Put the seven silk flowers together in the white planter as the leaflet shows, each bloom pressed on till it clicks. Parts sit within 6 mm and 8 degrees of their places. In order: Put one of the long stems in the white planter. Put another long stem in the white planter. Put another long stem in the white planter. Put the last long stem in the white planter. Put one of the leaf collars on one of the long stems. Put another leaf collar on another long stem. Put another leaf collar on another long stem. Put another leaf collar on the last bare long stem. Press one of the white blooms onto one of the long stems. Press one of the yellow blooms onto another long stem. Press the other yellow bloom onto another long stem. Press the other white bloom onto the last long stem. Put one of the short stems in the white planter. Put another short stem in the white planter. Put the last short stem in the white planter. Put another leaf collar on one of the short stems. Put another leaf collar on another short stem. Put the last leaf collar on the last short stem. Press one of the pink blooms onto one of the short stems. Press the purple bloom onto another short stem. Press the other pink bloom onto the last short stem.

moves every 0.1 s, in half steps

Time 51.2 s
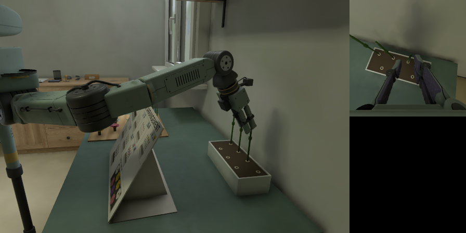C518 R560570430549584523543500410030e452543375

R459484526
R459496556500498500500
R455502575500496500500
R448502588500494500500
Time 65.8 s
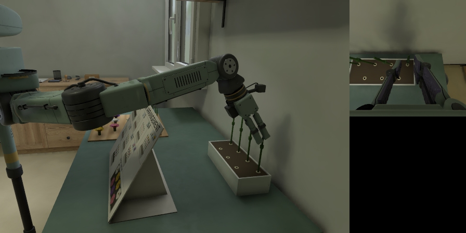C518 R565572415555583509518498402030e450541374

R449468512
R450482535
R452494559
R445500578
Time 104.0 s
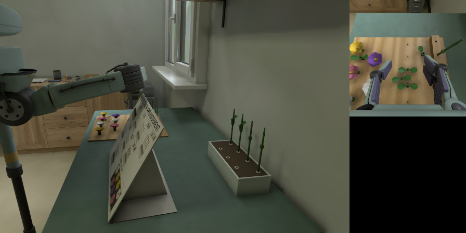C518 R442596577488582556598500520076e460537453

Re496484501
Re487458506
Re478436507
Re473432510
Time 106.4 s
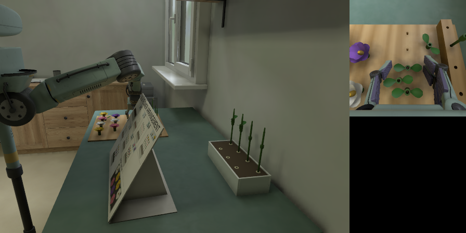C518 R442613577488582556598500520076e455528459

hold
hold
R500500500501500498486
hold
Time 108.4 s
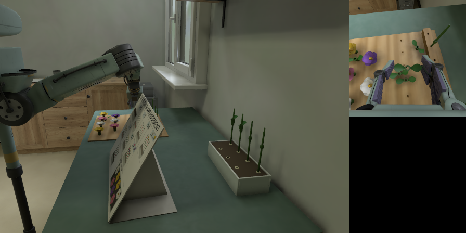C518 R447595571498582558600500503065e456521449

R551420446500536500500e512490436
R551422446500536500500e512500441
R551422446500538500500e514510448
R551424446497538501500e513518456
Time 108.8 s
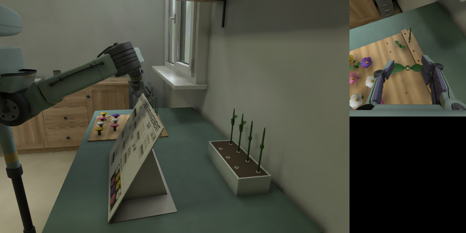C518 R458577559515581556597500475065e459521435

R551426444497538501500e513524462
R555430441500538500500e514530467
R558440436500538500500e508518465
R562450431498536499500e499494461
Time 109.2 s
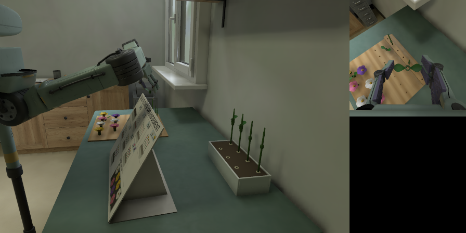C518 R470562546529582550586500449065e462525427

R566460426498538499500e497494459
R570470421500538500500e501506460
R572486419500538500500e499504460
R572494419498538499500
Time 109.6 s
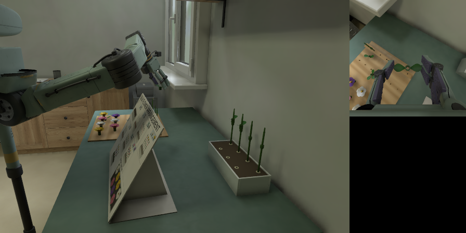C518 R485555530542582540568500427065e461525417

R571498419498538499500
R571500419500536500500
R573502417500538500500
R573500417500538500500
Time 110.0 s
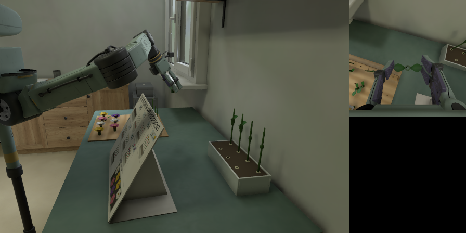C518 R499555514550582529549500413065e459523408

R571500419498538499500
R571500419500538500500
R571500417500538500500
R571500417500538500500
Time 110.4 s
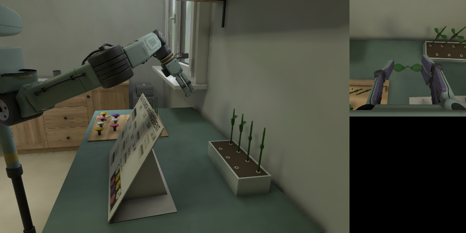C518 R515555497556582513522501402065e458522402

R571500419498536499500
R571500419498536499500
R569500418500538500500
R568500420500538500500
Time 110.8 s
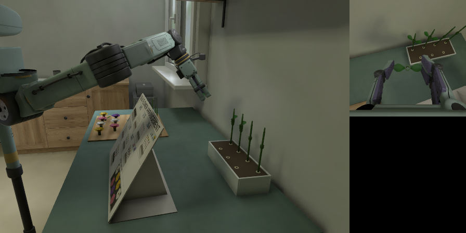C518 R532555477557582495491500400065e457522400

R571500417499538497500
R571498419499536497500
R568498420500536500500
R567500422500536500500
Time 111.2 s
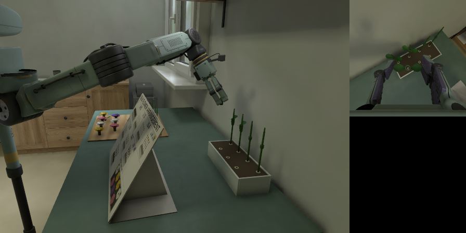C518 R548555459553582479463500407065e458522404

R561502428499532497500
R553500440499528497500
R535498459499520497500
R521500477498512499500
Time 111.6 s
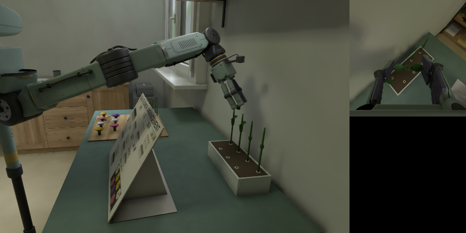C518 R559555445548582469445500417065e460524411

R510500491
R505500498500502500500
hold
R500500500
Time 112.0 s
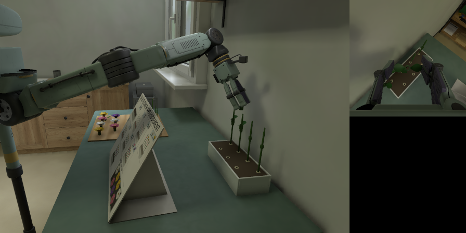C518 R561555444547582467442500418065e461525413

R500500500
hold
R500500500
R505502491
R512504479
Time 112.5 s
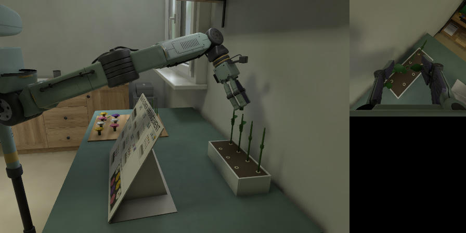C518 R561555444547582467443500418065e461525412

R520508460501498498500
R525510452
R524510455
R518512466
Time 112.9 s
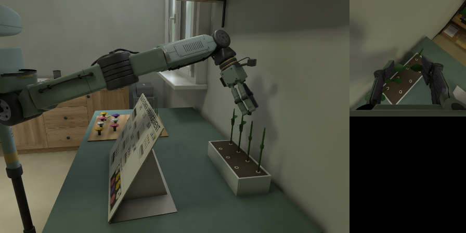C518 R566557434547582468443500418065e461526409

R508514482
R503514491
R501516496
R502518501
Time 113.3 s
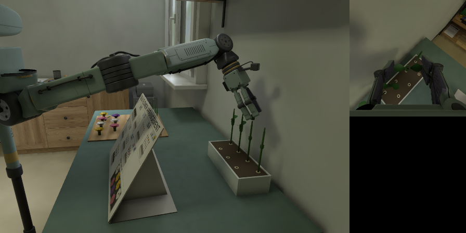C518 R567560432548582468443501418065e461528407

R501522503
R502526505
R504532506
R506536508
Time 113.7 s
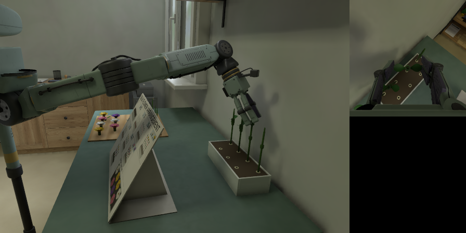C518 R568566432548582468443501418065e462531407

R506538508
R502538505
R502532501
R500526500
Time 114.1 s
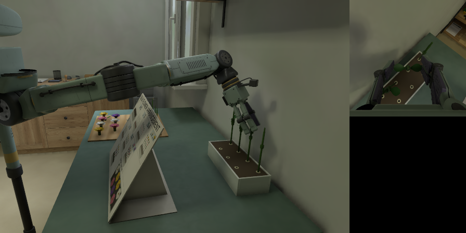C518 R569573434548582467443500418065e463534407

R500514500
R500504500
hold
hold
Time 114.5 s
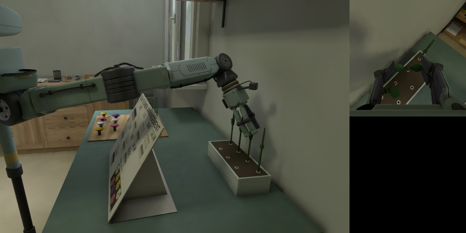C518 R569575434548582468443501418065e463535406

R500500500499500502511
hold
R500500500500500500500
hold
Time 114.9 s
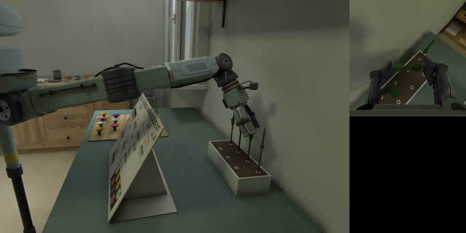C518 R569575434547582467443500418076e463535407

R500492500
R500482500
R497462501
R497444503
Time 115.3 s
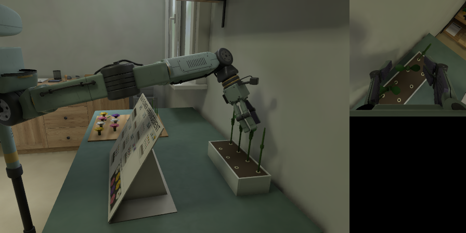C518 R569571434547582468443500418076e463533407

R490442511499496497500
R476456526498492495500
R460482541494486492500
R446506558491478489500e483494445
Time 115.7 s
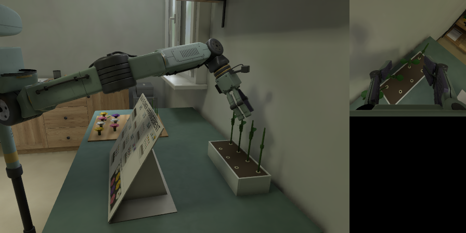C518 R562562440554578469450500413076e460528404

R433518572492470487500
R429520577493466485500
R428520581495464483500
R429518583496462486500
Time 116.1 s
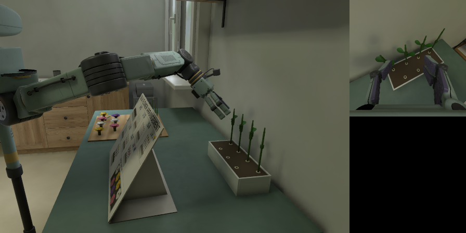C518 R546566457570569482474500403076e456527392

R431514584496462486500
R431510588498460487500
R432508591500458489500
R434504592500458489500
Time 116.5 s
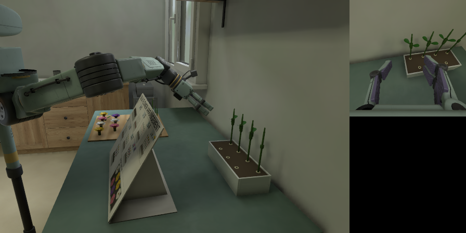C518 R533568474578562500500500400076e454527388

R434502593501458492500
R433500595503456492500
R433500595502454494500
R432502593501454496500e504506506
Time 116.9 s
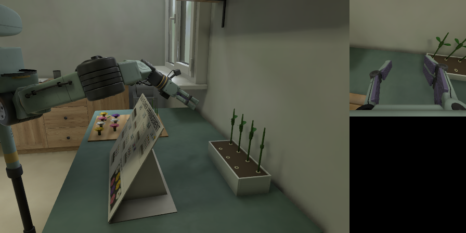C518 R518568494578557526532500405076e455528388

R431502590501456498500e506502508
R429504588500456500500e509508511
R428506585499454502500e509510516
R424510586498454506500e511506518
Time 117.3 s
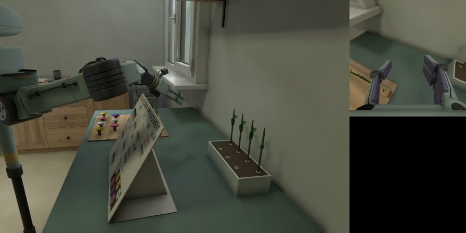C518 R500569515563557553565499424076e457529392

R422512583496454505500
R423512581495454507500
R419516580493452508500
R416518577491452507500
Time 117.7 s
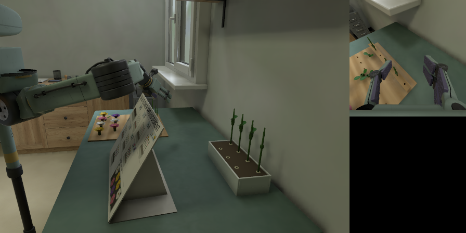C518 R482572532539563568587500451076e460530399

R417520573489452507500
R416520572485452506500
R416522572483452505500
R414522572483450505500
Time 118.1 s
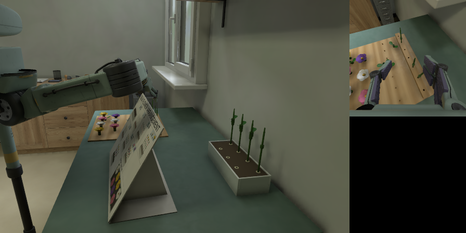C518 R463577548511571569599500485076e463531413

R414522570482452502500
R415522568481452500500
R421520564482454498500
R431518559484458497500
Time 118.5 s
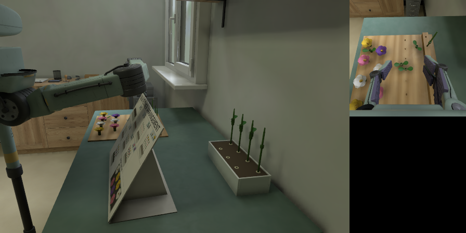C518 R445582562488580558598500520076e464536434

R446514545488468498500
R465510528492480497500
R480504514496490499500
R492502506498496499500
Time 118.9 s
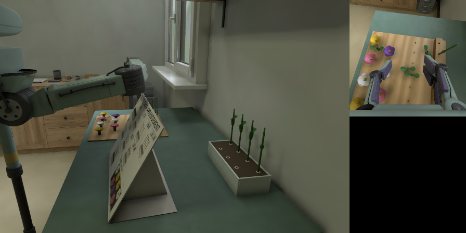C518 R438583568482584552594500534076e462538446

R499500504
hold
R500500500500500500500
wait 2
Re496480499
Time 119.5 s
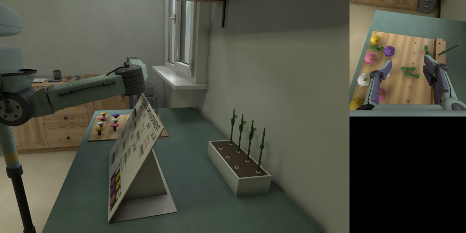C518 R438584568482584551594500534076e462538447

Re488450498
Re482432498
Re477428500
Re473432503
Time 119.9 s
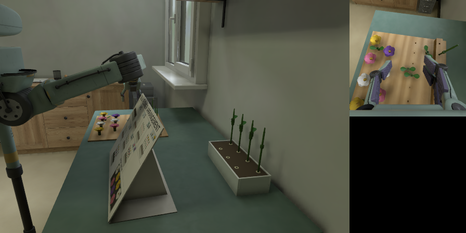C518 R438584568482584551594500534076e458525447

Re473440505
Re470442508
Re469446510
R500498500
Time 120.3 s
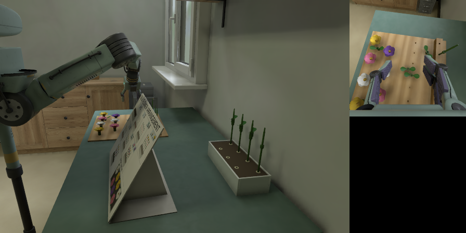C518 R438584568482584551594500534076e452513448

Re492486504
hold
hold
hold
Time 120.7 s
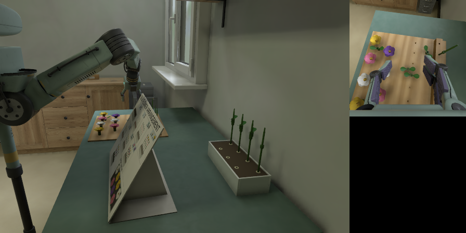C518 R438584568482584551594500534076e451511449

R500510500
R500524500e510522501
R500544500e523544502
R500560500e529558502
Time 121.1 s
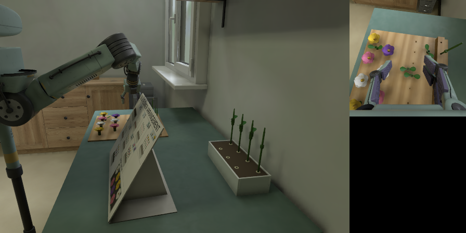C518 R438589568482584551594500534076e453516449

R500572500e530568504
R500578500e523560506
R500566500e512538508
R500548500
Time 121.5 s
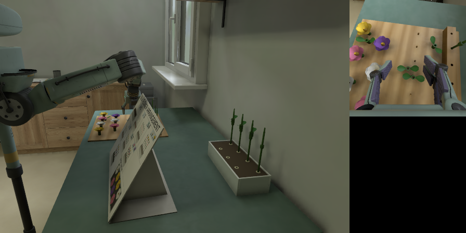C518 R438604568481584551594500534076e458528450

R500540500
R502536501
R500530500
R500522500
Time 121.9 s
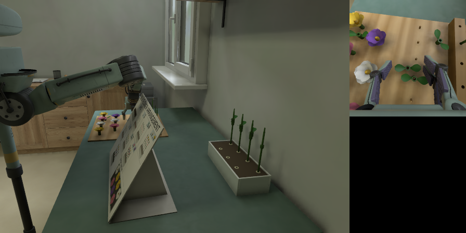C518 R438612568481584551594500534076e459531452

R500512500
hold
hold
R500500500500500500486
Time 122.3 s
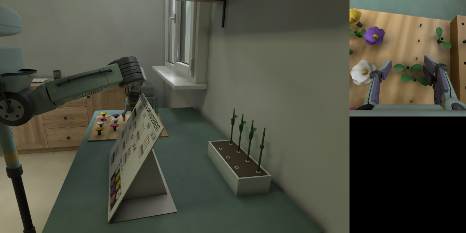C518 R438613568482584551594500534076e459532452

hold
hold
hold
hold
hold
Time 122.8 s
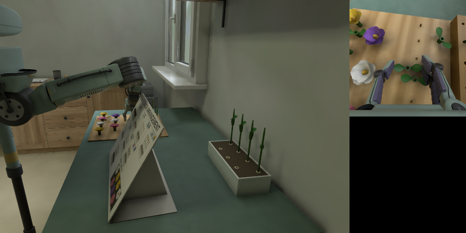C518 R438614568482584551594500534065e459532452

R500488500500500500496
R500474500
R501462498500502500500
R501456496500504500500
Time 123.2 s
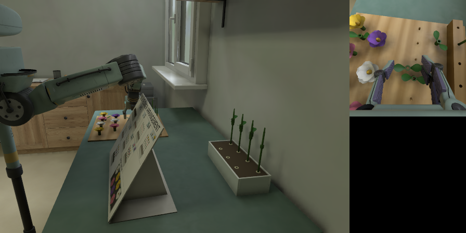C518 R438609568482584552594500533065e459530451

R508452488500512500500
R518452472498520499500e500472464
R531456454500528500500e510488440
R541456438499534502500e516500423
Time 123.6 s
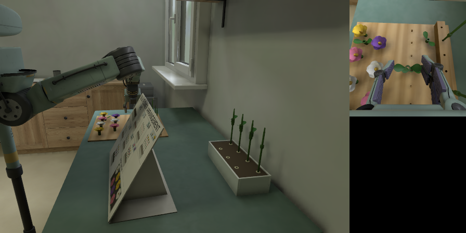C518 R442598562490584553598499519065e459524443

R544456433499534502500e515506420
R546458434500534500500e512512422
R547458432500536500500e510516423
R548456430500538500500e506518428
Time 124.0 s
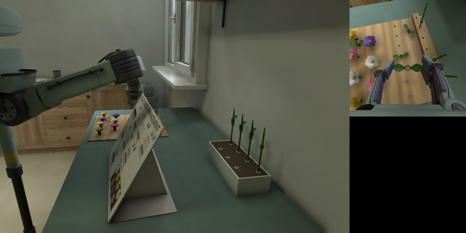C518 R452589548504584555600500493065e462525425

R548454430498538499500e500508434
R548456430497536501500e496504439
R548456430499536502500e493502440
R548456430500536500500e489494445
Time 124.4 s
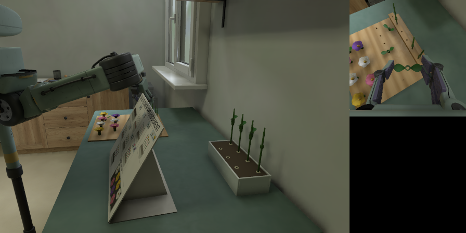C518 R463579532518584552594500466065e461527411

R548454430498538499500e492502451
R548454428498538499500e489498454
R548458430500536500500
R548456430500536500500e483488458
